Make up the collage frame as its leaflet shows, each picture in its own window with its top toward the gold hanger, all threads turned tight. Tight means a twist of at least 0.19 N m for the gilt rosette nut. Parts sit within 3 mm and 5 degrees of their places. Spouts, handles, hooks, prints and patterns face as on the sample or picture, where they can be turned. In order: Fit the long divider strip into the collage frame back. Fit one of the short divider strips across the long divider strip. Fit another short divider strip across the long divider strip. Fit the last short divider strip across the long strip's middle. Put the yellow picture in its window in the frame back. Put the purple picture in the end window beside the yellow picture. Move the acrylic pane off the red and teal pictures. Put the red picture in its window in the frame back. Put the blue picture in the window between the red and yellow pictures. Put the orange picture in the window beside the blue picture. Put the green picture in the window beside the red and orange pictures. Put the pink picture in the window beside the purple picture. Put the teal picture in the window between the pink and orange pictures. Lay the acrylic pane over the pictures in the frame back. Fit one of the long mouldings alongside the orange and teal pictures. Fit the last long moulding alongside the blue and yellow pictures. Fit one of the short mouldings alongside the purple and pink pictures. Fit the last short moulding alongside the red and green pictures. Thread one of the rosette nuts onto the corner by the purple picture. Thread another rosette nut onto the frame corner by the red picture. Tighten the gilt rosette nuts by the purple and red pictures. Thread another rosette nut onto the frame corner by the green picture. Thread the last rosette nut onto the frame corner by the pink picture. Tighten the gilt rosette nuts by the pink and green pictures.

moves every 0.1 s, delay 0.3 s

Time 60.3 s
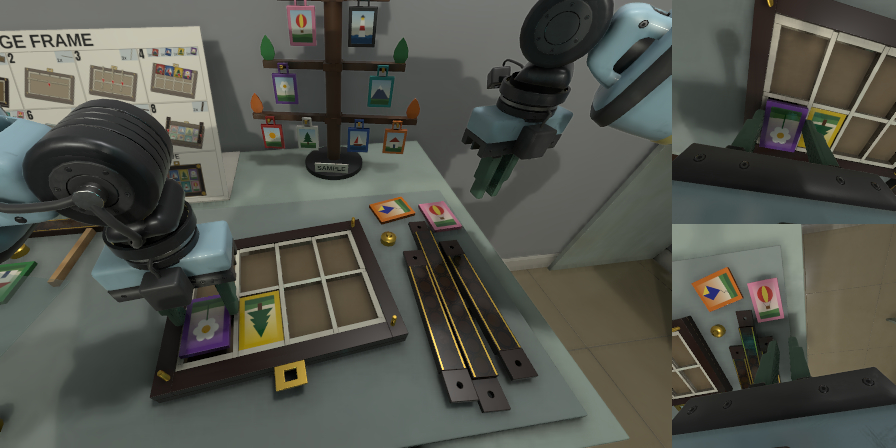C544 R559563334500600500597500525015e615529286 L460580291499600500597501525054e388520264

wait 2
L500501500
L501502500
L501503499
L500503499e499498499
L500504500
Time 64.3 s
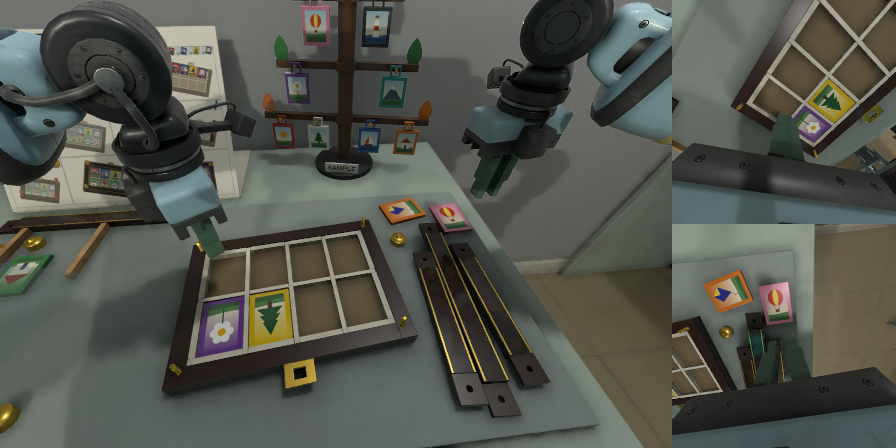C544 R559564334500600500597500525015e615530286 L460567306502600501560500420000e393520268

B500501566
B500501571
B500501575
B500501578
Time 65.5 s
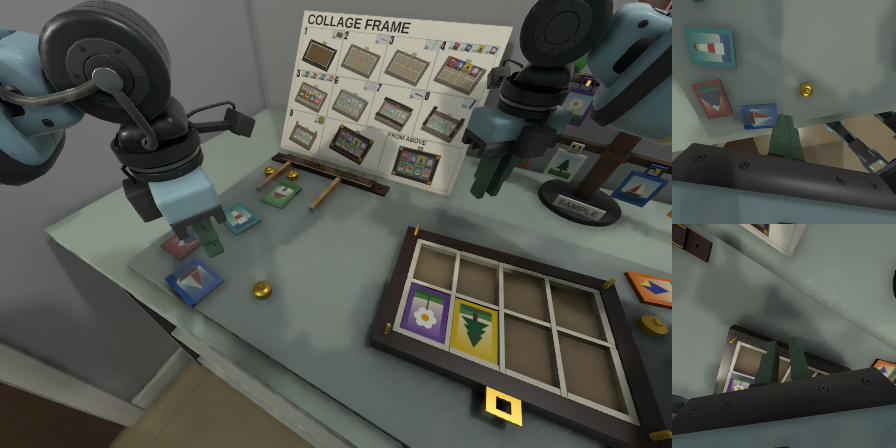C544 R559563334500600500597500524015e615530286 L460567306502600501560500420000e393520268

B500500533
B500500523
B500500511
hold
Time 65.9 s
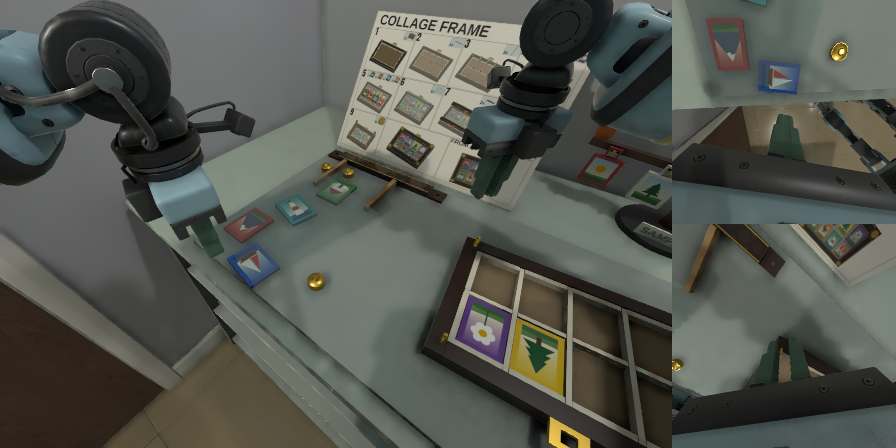C544 R559563334500600500597500524015e615529286 L460567306502600501560500420000e393520268

hold
hold
hold
R498500501500502500485 L499501502
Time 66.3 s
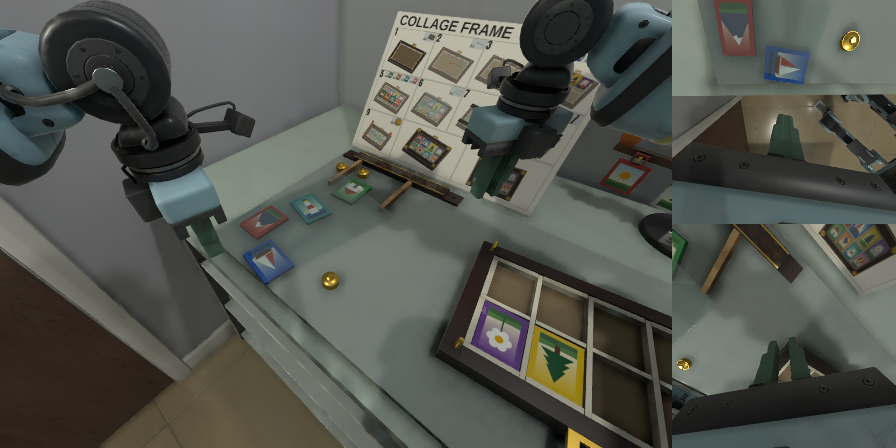C544 R559563334500600500597500525015e615529286 L460567306502600501560500420000e393520268

R488502508500510500500 L497503515
R476505516500521500500 L494507530
R464508525500532500500 L491516541
R456510531501540500500 L491523543500501500500
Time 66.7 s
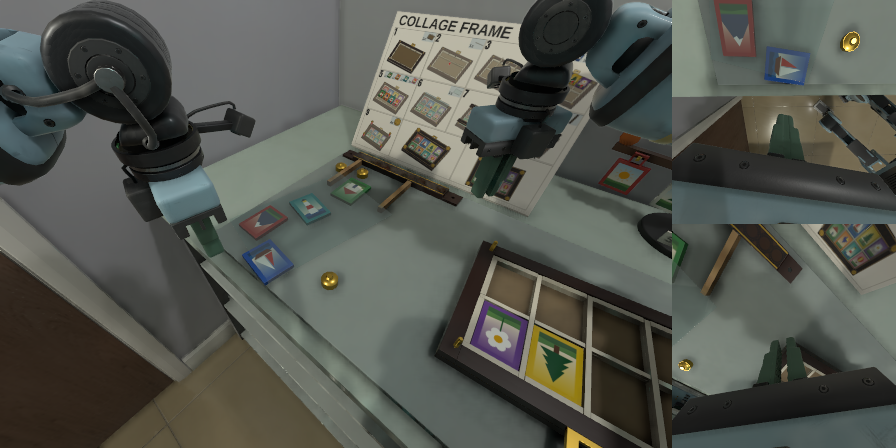C544 R557564336500600500598500518000e613530288 L460567309502600501560500420000e394520269

R452510533501544500500e447496523 L495529528
R451510533501544500500 L498532510
R452511532502543500500 L500522501
R457516528502539499500
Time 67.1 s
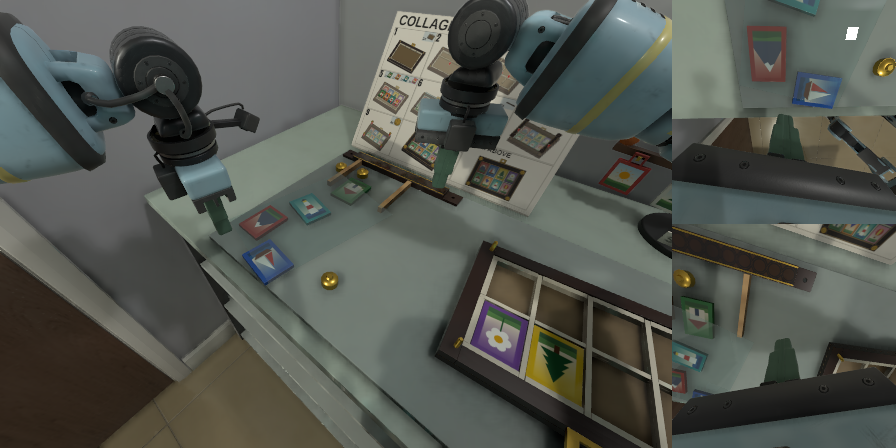C544 R539568347501600500593499464000e594529297 L456576324501600500560499420000e399526273

R474523518501525499500
R489528508501510500500
R499520502
hold
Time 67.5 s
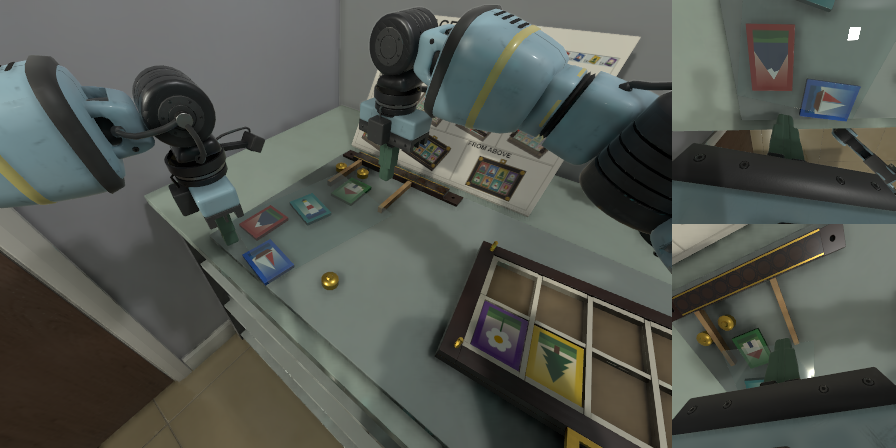C544 R522574359502600501561499421000e571531302 L456582325501600501560500420000e399529273

hold
R500499500500500500500
hold
hold
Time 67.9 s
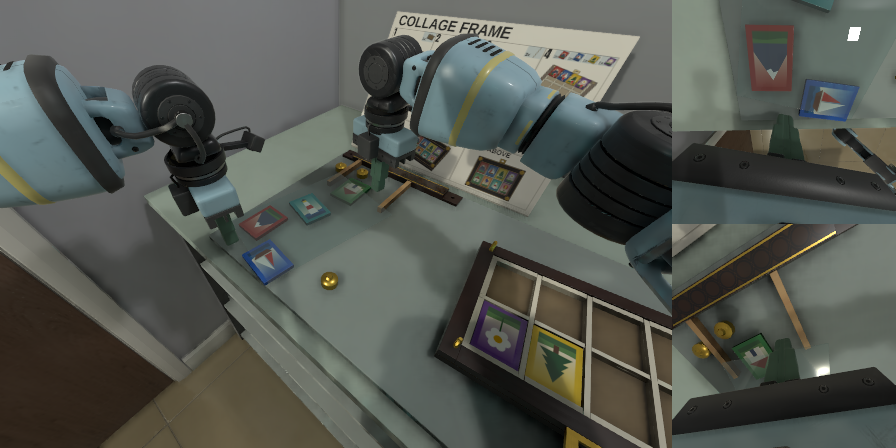C544 R521579359502600501560500420000e571534302 L456582325501600501560500420000e398529273

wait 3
R499506499500501500500 L498506503
R498510498 L496511506501501499500
R499508499500501501500 L496509505
L498503502
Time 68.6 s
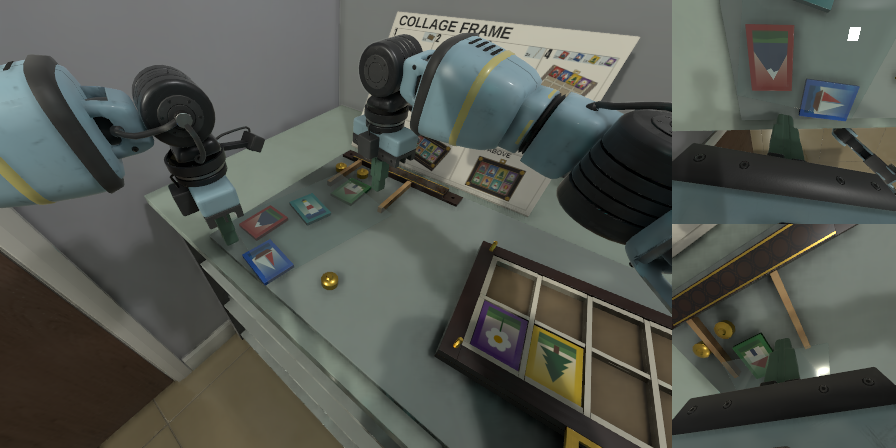C544 R521580359502600501559500420000e571534302 L456583325501600501560500420000e398529273

R500500500
hold
L500501500
R500503500e499497501 L500503500
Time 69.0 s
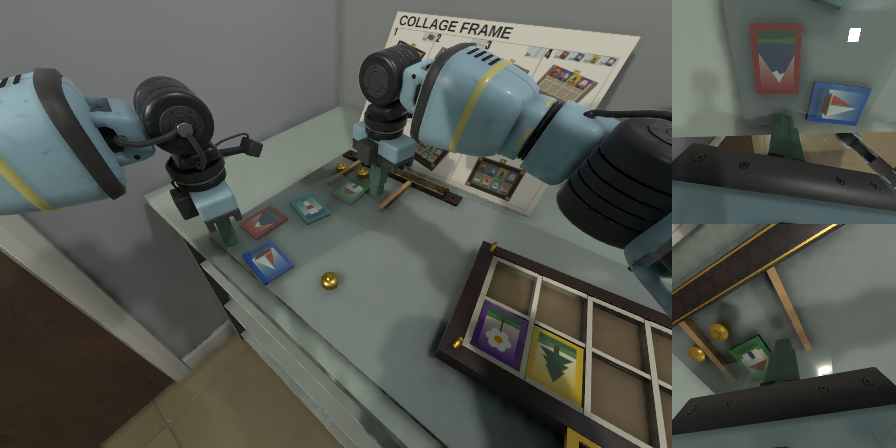C544 R521582359501600501559500419000e572536302 L455585326502600502559500419000e398531273

R500505500 L500505500
R500505500 L500505500
R500504500 L500504500
R500503500 L500503500
hold
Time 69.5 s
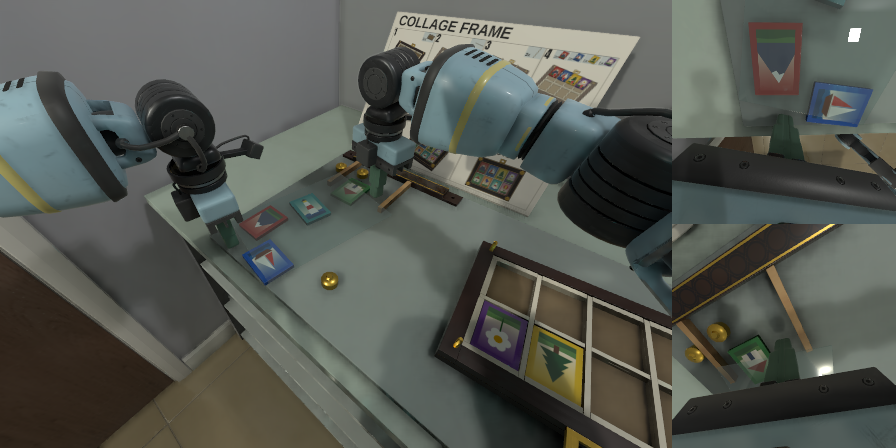C544 R521583359501600501559500419000e572535302 L455586326502600502559500419000e398531273

hold
hold
R498500498500500499500 L502500501
R496500497 L504500502
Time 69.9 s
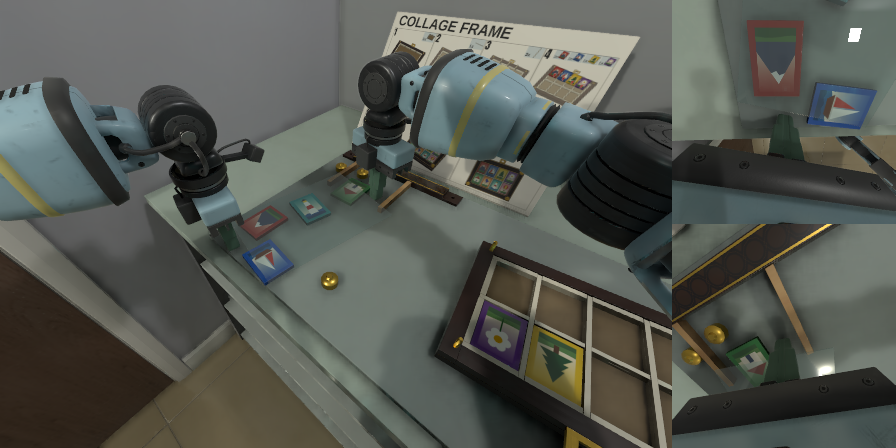C544 R521584359501600501559500419000e572536302 L455587326502600502559500419000e398532273

R494500496500500501500 L505500503
R495500497 L505500503500500499500
R497500498499499501500 L504500502
R496500498499499501500
hold
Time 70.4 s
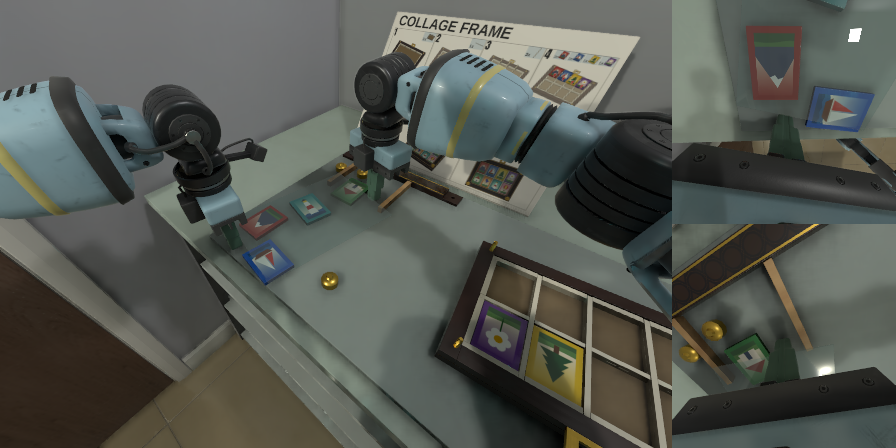C544 R520584358501600501558500419000e572536302 L456587327502600502559500419000e399532274

hold
R497491497499499502500 L505487501500500500500
R501483496499500503500 L509477500500500501500e509483503
R516485493 L524479497501501501500e514484505
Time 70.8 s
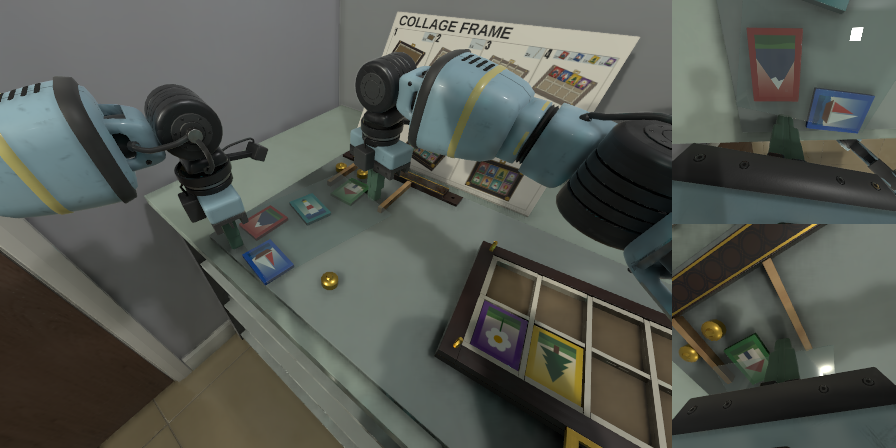C544 R520584358501600501559500419000e572536302 L456587328502600501559500419000e399532274

R531492490501500503500 L539489493502501501500
R540497488501500504500 L548495491503501501500
R542498487502500504500e550500486 L550496491504501500500
R543499486502500503500 L550498490503502500500
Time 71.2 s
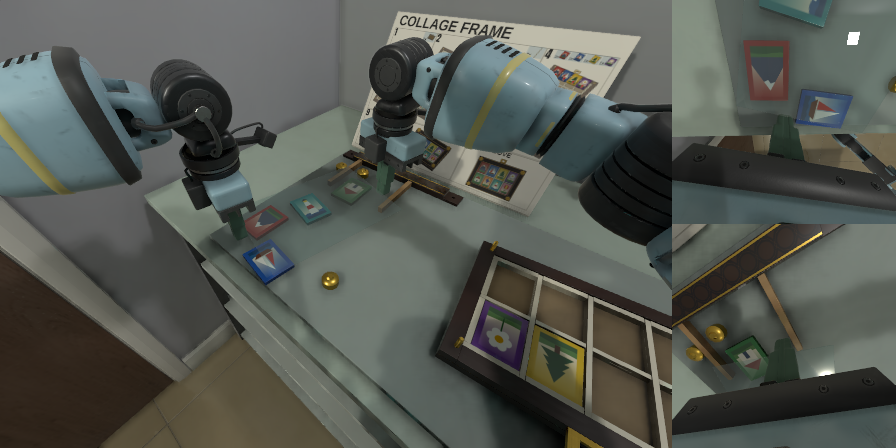C544 R528579356499600502558502419000e582534300 L464580326499600501559502419000e405526277

R542499486502500503500 L549498490503501501500
R540502487 L546501491503501501500
R535504489501500502500 L541503492503501500500
R520510492501500502500 L527509495
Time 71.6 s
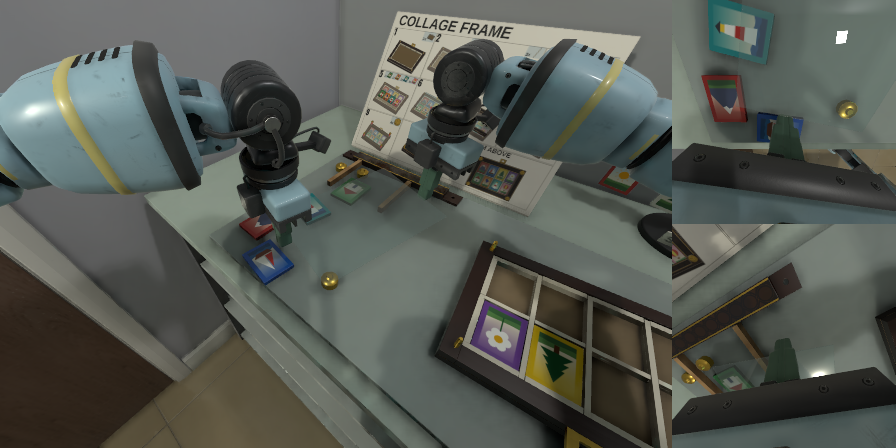C544 R548579351496600505557507418000e603535294 L484580322496600505558506419000e419525282

R506514496 L513513498
R498513498 L505513501
R497510499e500501500 L503509501
R497505499 L504504500
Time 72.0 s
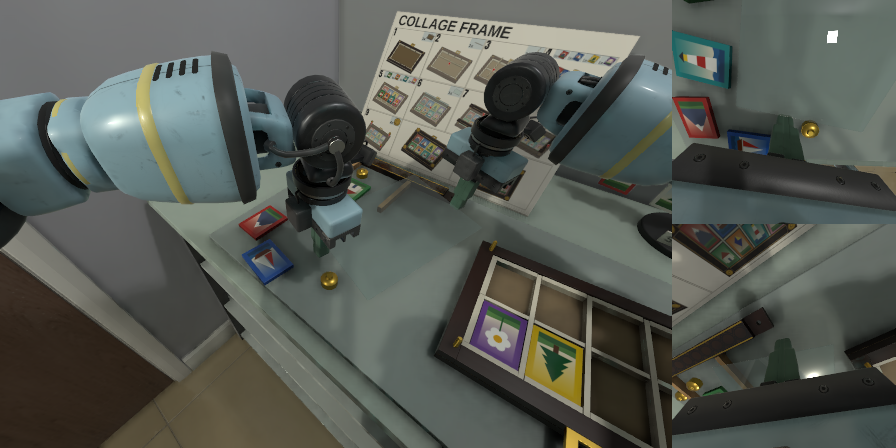C544 R558584348494600507557509418000e613538288 L494584320495600507557509418000e427526284

hold
R496500498
hold
hold
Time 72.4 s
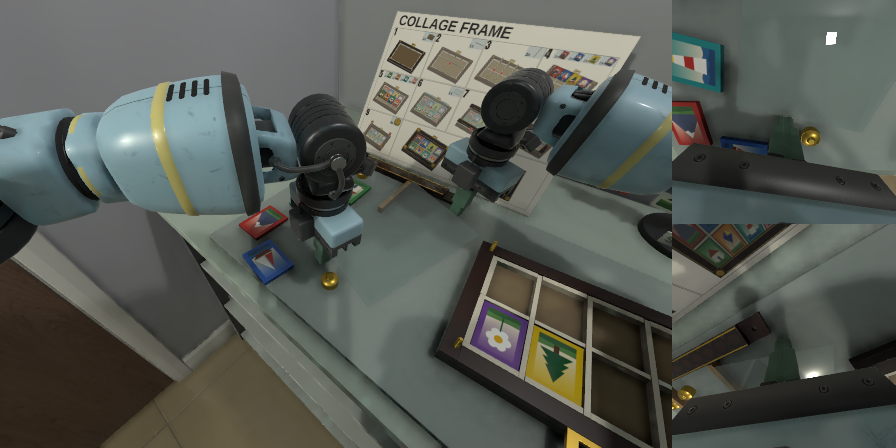C544 R559586348494600507557509418000e613539288 L495587320495600507557509418000e427528284

R498499500 L502499500
R499499501 L500499499
R500499501 L499499499
R502500501 L498499499
R504500502 L497500498
R504500503 L497500498
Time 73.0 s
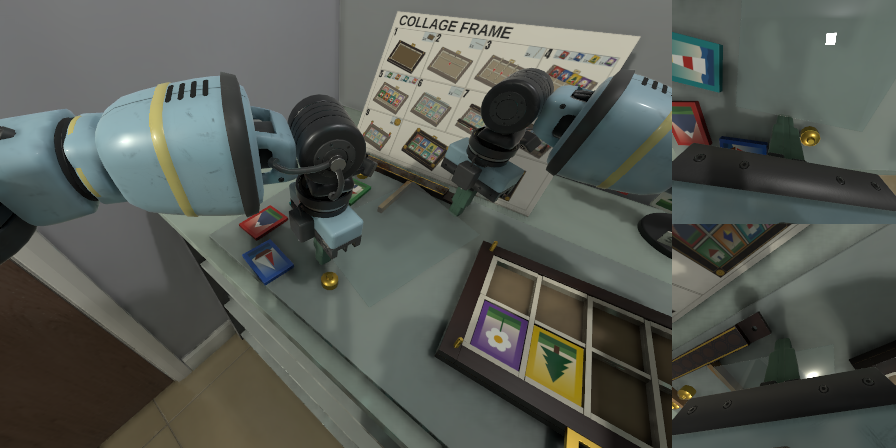C544 R558586348494600506557509418000e613539288 L494586319496600508557508418000e427528284

L498500498
L499500499
hold
hold
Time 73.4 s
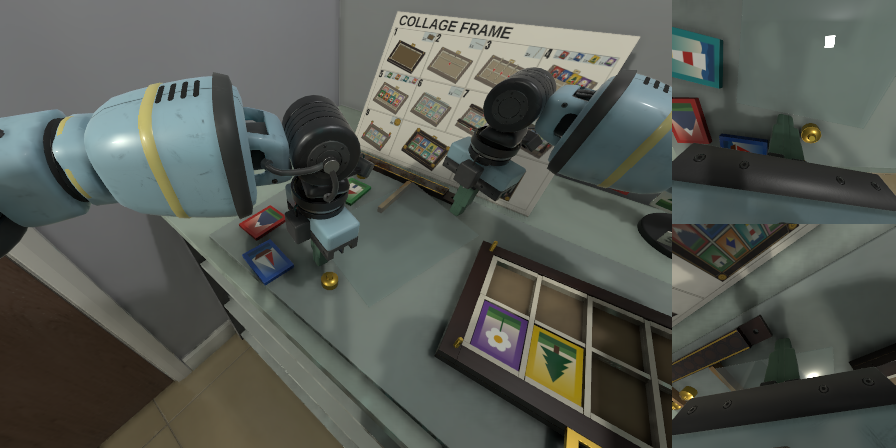C544 R560586349493600506557509418000e613539288 L493586319496600508557508418000e425528284

R500487500 L500485500
R500473499 L499470500
R501463495 L492461497500498500500
R502462487499500499500 L481462493500495500500
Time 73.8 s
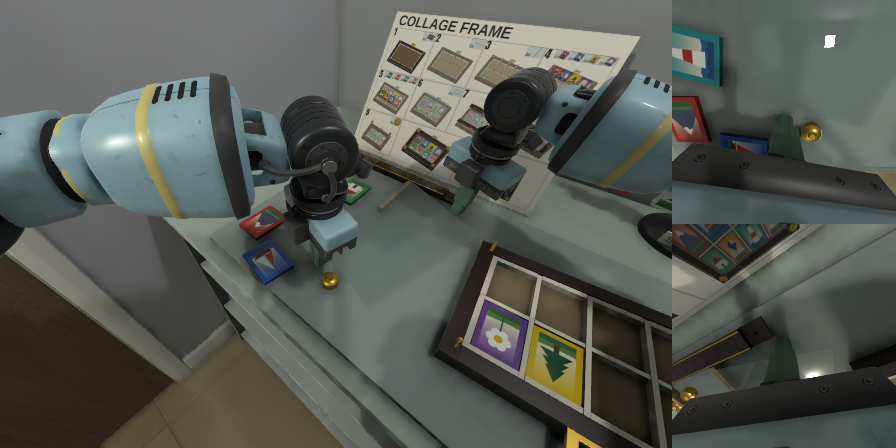C544 R560584349494600506557509418000e613538288 L493584318496600508557508418000e425527283

R504471473e513485489 L465473489499491500500e469483487
R507484459498500498500 L452488484499487500500
R509493450498501498500 L445496482499485499500
R509497446497500498500 L442499481498485499500
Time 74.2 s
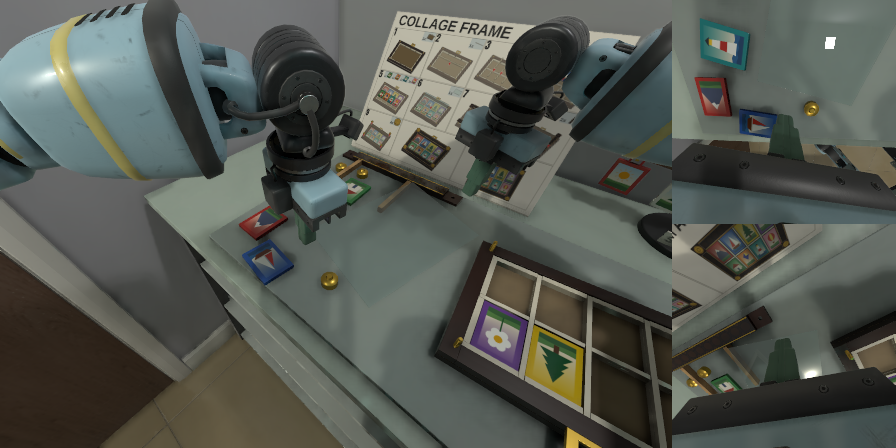C544 R561569341495600506557508418000e616533286 L482569315496600507565508424000e417519280

R510498444497500498500 L441499481498484499500
R509498446497500498500 L441499480498484499500e451502466
R508499455497500498500 L441498480498484500500
R506499467e513497484 L442498481499484500500
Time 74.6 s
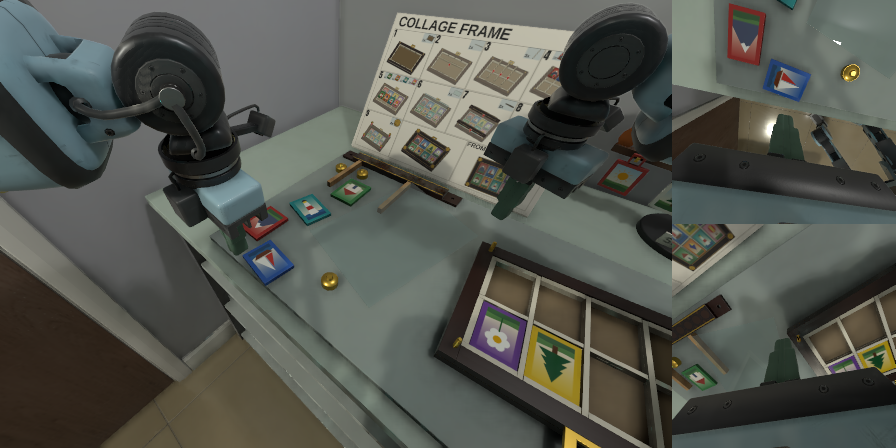C544 R565568321498600503557504418000e627533276 L460569307497600505579506439000e395520269

R503500482 L442499481499484499500
L441499480499484499500e464508454
R500500499499500499500 L441499481499484499500e469508453
L441499481499485499500e472511451
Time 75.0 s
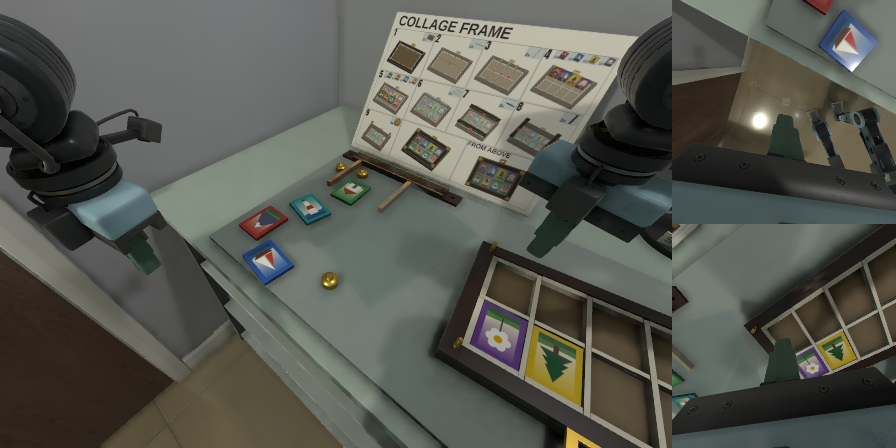C544 R568567306500600501557501418000e633531269 L432567297498600502593503463000e376522251

L441500481498485499500e477513453
L445498482499485499500e483512457
L453499484499487499500e488509463
L465499488500491500500e493507474
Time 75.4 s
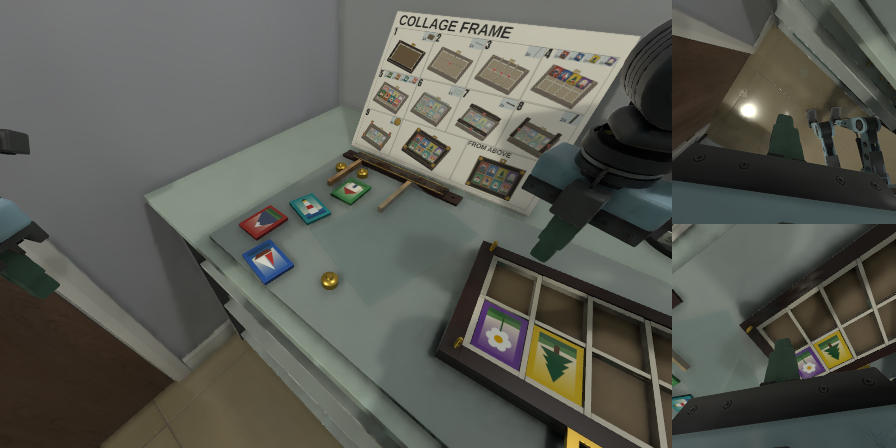C544 R568567306501600500557500418000e633531269 L407567288499600500599501485000e364527230

L482500495500495500500
L494500499
hold
hold
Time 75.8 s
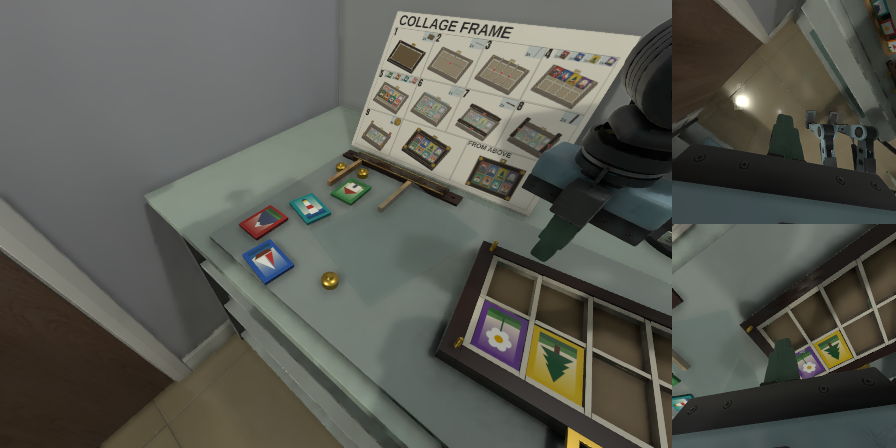C544 R568567306501600500557500418000e633531269 L394566283501600500600499497000e360530217

hold
B500500498
B500500496
B500499493
B499499491
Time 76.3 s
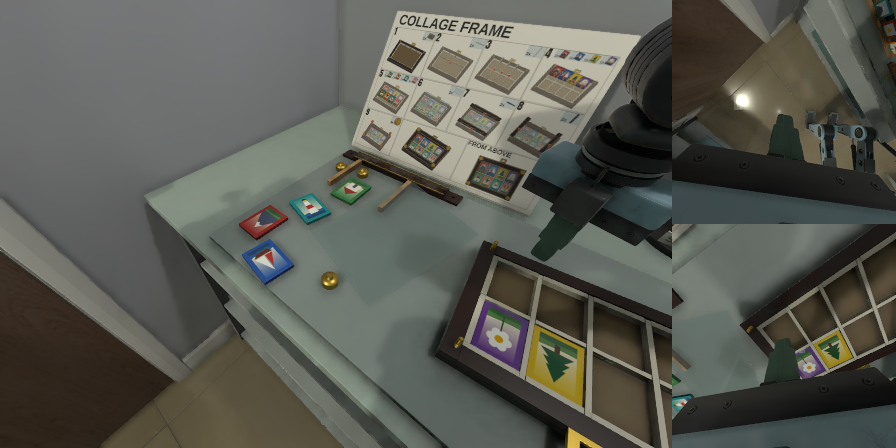C544 R568567306501600500557500418000e632531269 L394566283500600500600500497000e360530217

B499499489
B499499487
B499498485
B499498484
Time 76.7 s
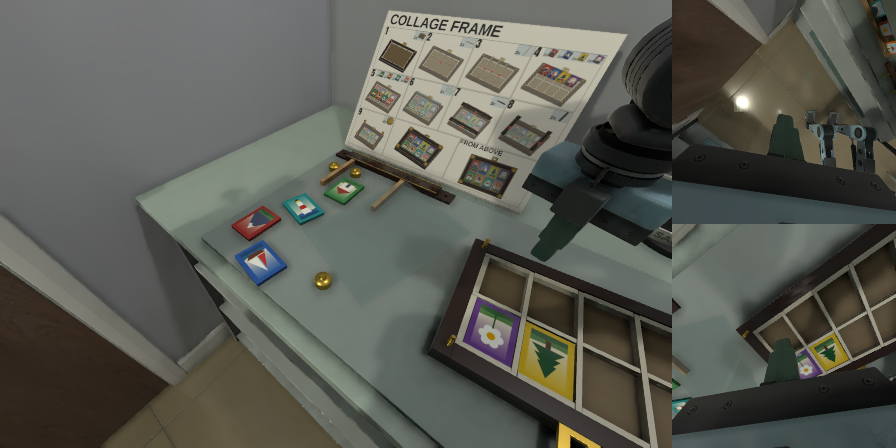C544 R568567306501600500557500418000e633531269 L394566283500600500600500497000e360530217

B500498484
B500499484
B499499484
B499498484
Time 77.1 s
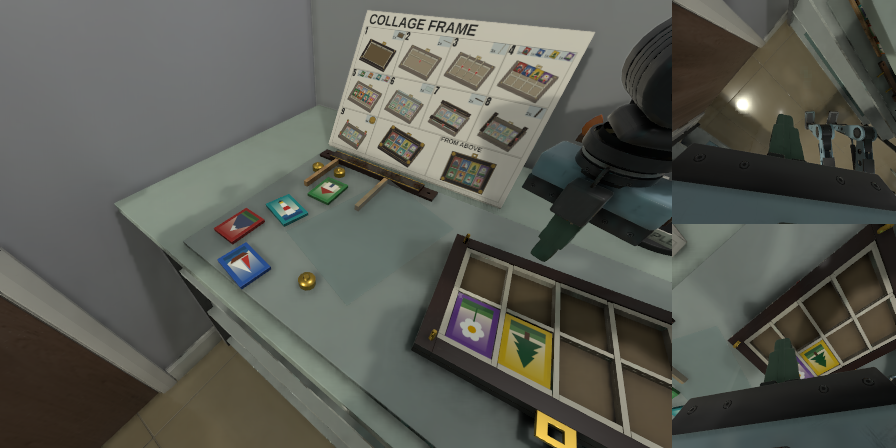C544 R568567306500600500557500418000e632531269 L394566283500600500600500497000e360530217

B499498485
B499499487
B499499489
B500499492
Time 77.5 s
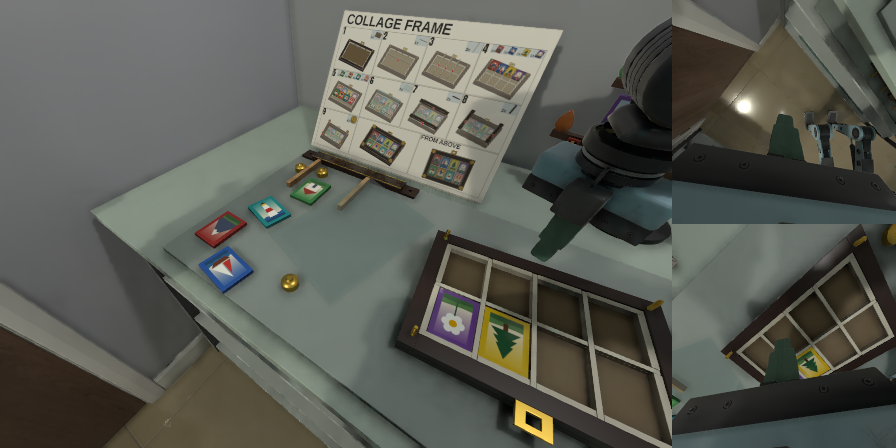C544 R568567306500600500557500418000e632531269 L394566283500600500600500497000e360530217

B500499494
hold
hold
hold
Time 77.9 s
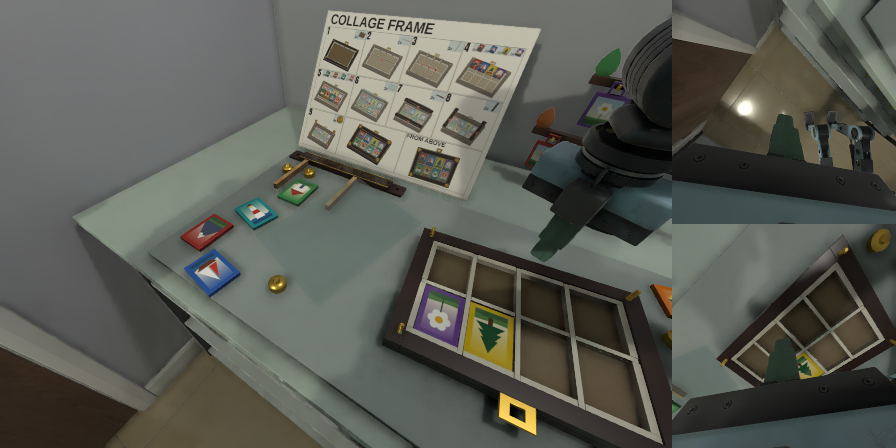C544 R568567306500600500557500418000e632531269 L394566283500600500600500497000e360530217

hold
B500501505
B501502515
B501502517
hold
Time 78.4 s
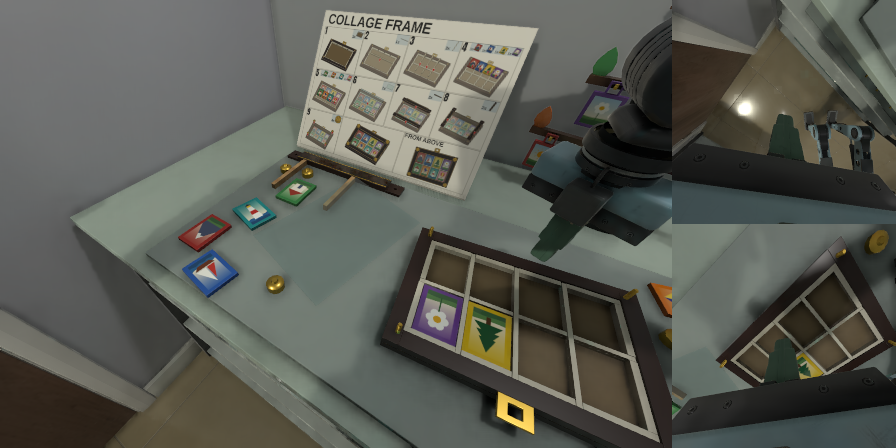C544 R568567306501600500557500418000e632531270 L394566283500600500600500497000e360530217

hold
hold
hold
hold
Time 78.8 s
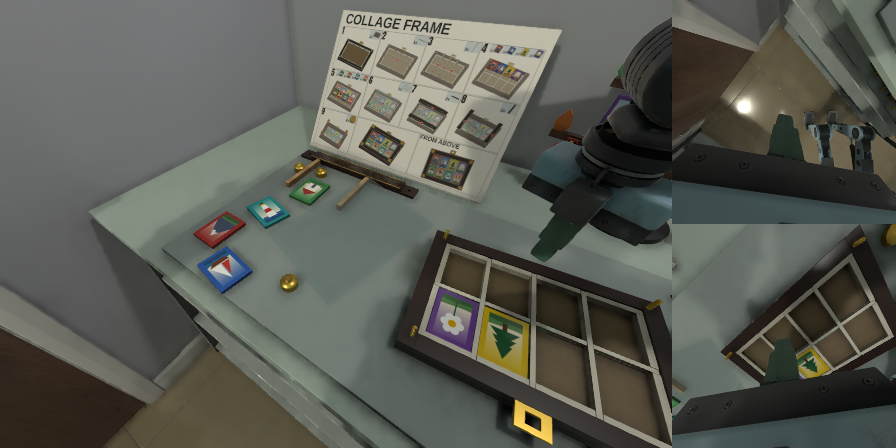C544 R568567305501600500557500418000e633531269 L394567284500600500600500497000e360530217

hold
hold
hold
hold
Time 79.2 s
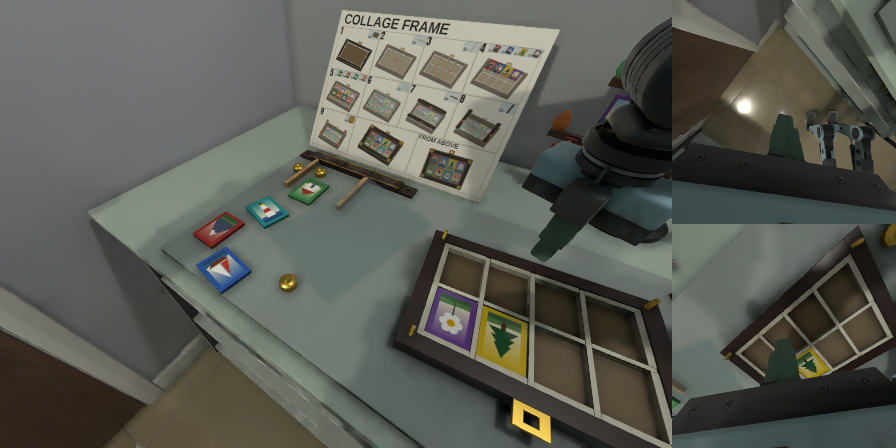C544 R568567306501600500557500418000e633531269 L394566283500600500600500497000e360530217

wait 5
B500500499
B500500493
B499500482
B498499468
B497499455
B497499444
B497499436
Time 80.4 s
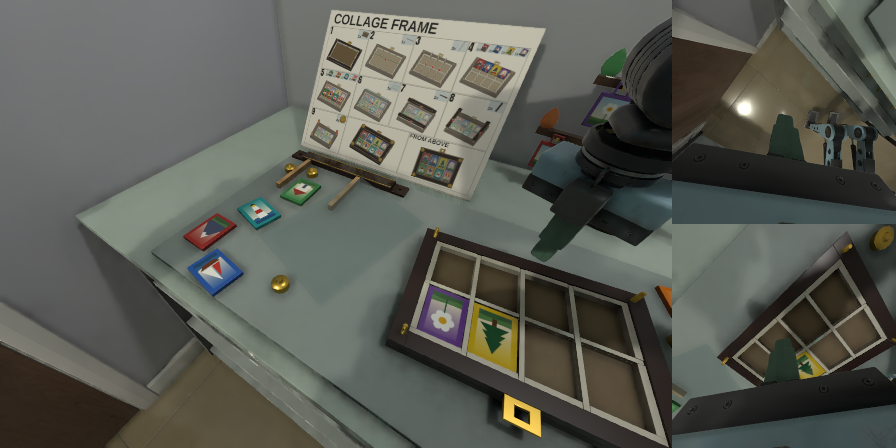C544 R568567306501600500557500418000e631531271 L394566284500600500600500497000e359530215

B497499431
B496499426
B496499425
B496499427
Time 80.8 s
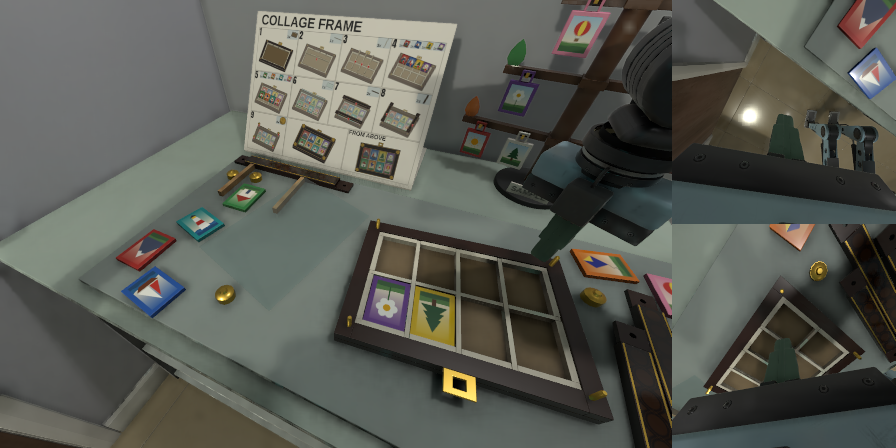C544 R568567306501600500557500418000e633531269 L394566284500600500600500497000e360530217

B496499431
B496499436
B497499445
B498499456
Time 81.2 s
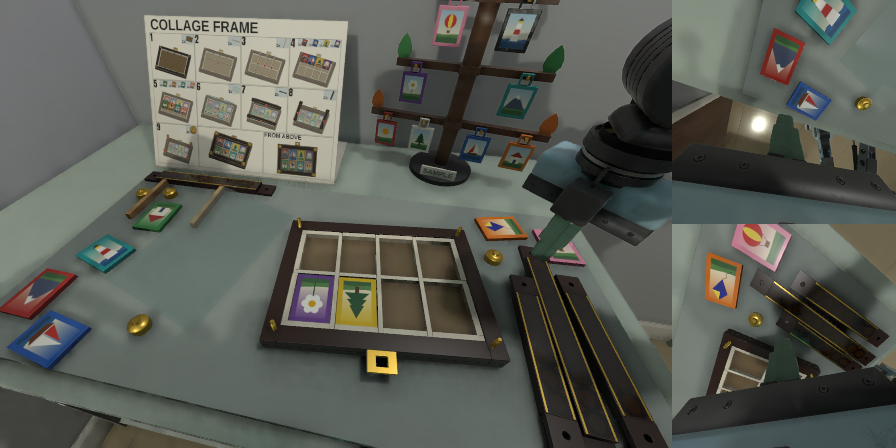C544 R568567306500600500557500418000e630531272 L394566283500600500600500497000e359530214

B499500468
B499500480
hold
hold
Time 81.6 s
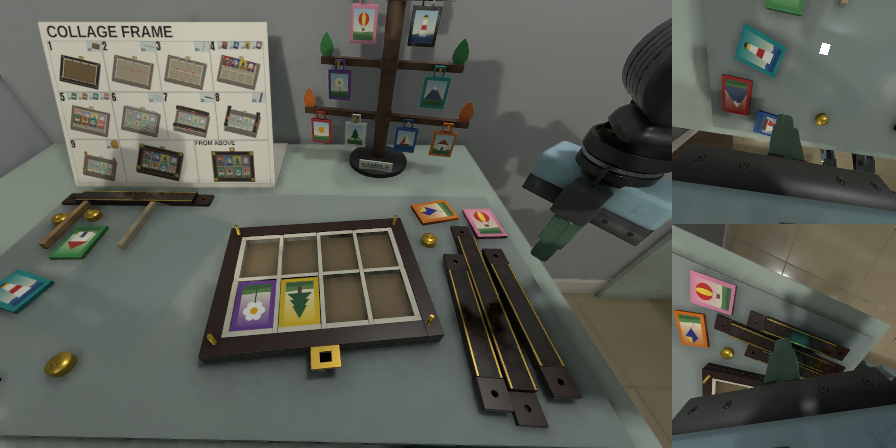C544 R568567306500600500557500418000e632531269 L394566283500600500600500497000e360530217

hold
hold
hold
R492501513500503500540 L489502497500499500540
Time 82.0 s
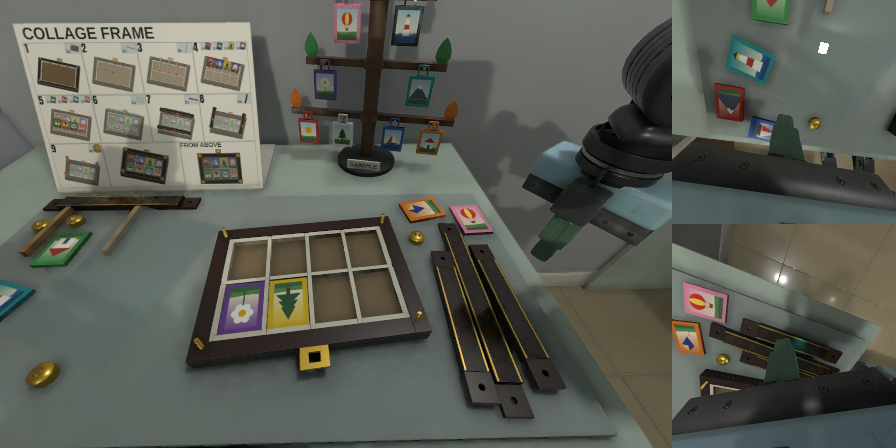C544 R568567306501600500557500418000e633531269 L394566283500600500600500497000e360530217

R483503529500506500540 L475504495500499500540
R474505543500509500540 L461506493500498500540
R470505551500511500540 L453507491500498500540
R468505555500512500540e457496536 L453510491500498500530
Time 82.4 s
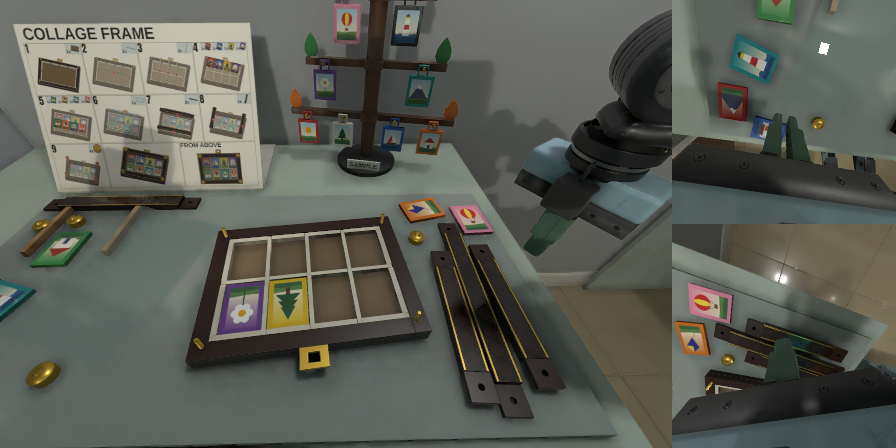C544 R563567314501600500552500415019e628531274 L387568282500600500600500498029e359531214

R468505555500512500500e454495533 L459514492500498500500
R467506555501512500500e451497530 L475521495
R470509551501512500500e452501525 L492525498
R480517535501508500500e468506515 L500516500
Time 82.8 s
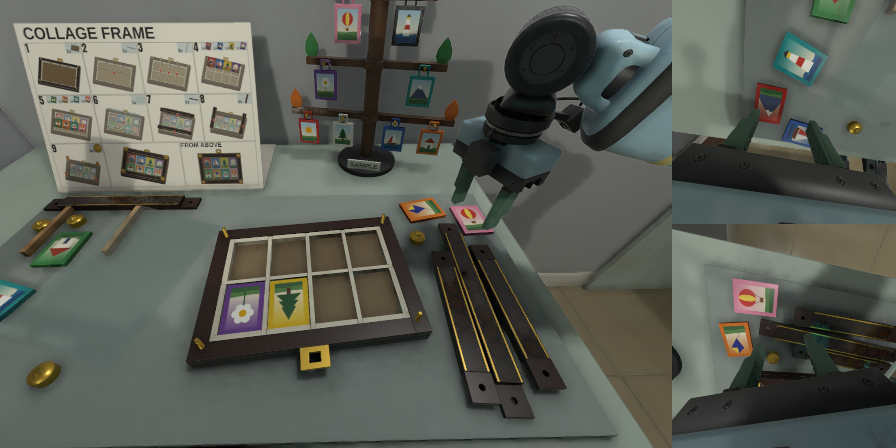C544 R549569337501600499536499407067e610530289 L368573278501600500600499501066e358535205

R491525517501504500500e487510506 L500506500
R498517506
R500506502
hold
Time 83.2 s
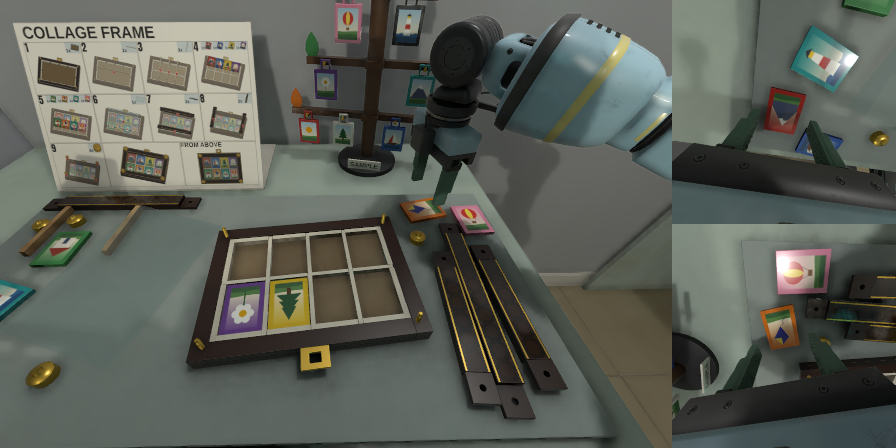C544 R541577350500600499526499404067e595532296 L368578277500600500600500501066e358536203

hold
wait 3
L500508499
L500516498
L500519497
